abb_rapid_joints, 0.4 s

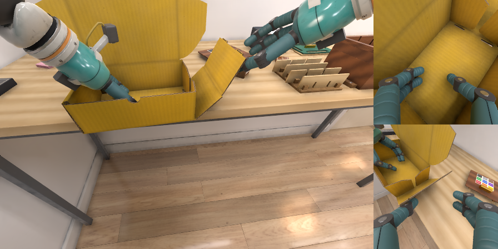R joints 24 40 -7 122 54 -70 70, 489 -176 910, 57 52 -64, 77 -61 19, 68, tips 0 -43 145, 12 41 147, -12 42 146. L joints 33 9 -11 108 24 -95 66, 497 85 821, 38 -34 -86, -77 -63 -10, 45, tips 0 30 144, 12 -30 146, -12 -34 146. Torso joints 469. Base. Head -8 44. Camera 187 -11 1023, 72 -10 -69, -13 -99 0
T_ROB_R: MoveAbsJ [24.4,40.2,-6.8,122.1,53.9,-70.3,69.8], vmax, fine, tool0;
T_ROB_R: g_MoveTo 67.8;
T_ROB_R: Set_thumb [0.0,-43.4,145.5];
T_ROB_R: Set_index [11.5,41.5,146.6];
T_ROB_R: Set_middle [-11.5,41.6,146.5];
T_ROB_L: MoveAbsJ [32.9,9.5,-10.6,107.7,23.8,-94.9,66.5], vmax, fine, tool0;
T_ROB_L: g_MoveTo 45.3;
T_ROB_L: Set_thumb [0.0,30.4,143.7];
T_ROB_L: Set_index [11.5,-30.4,146.1];
T_ROB_L: Set_middle [-11.5,-33.7,145.8];
Set_torso [469.2];
Set_base [0.0,0.0,0.0];
Set_head [-7.6,43.9];

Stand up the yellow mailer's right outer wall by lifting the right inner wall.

T_ROB_R: MoveAbsJ [28.9,35.0,-7.0,120.6,52.4,-75.8,84.2], vmax, fine, tool0;
T_ROB_R: g_MoveTo 69.4;
T_ROB_R: Set_thumb [0.0,-43.7,145.5];
T_ROB_R: Set_index [11.5,42.6,146.6];
T_ROB_R: Set_middle [-11.5,42.4,146.5];
T_ROB_L: MoveAbsJ [32.4,9.5,-11.2,106.2,22.9,-93.5,66.0], vmax, fine, tool0;
T_ROB_L: g_MoveTo 43.5;
T_ROB_L: Set_thumb [0.0,30.5,144.9];
T_ROB_L: Set_index [11.5,-30.0,146.1];
T_ROB_L: Set_middle [-11.5,-29.6,146.0];
Set_torso [468.1];
Set_base [-0.1,0.1,0.0];
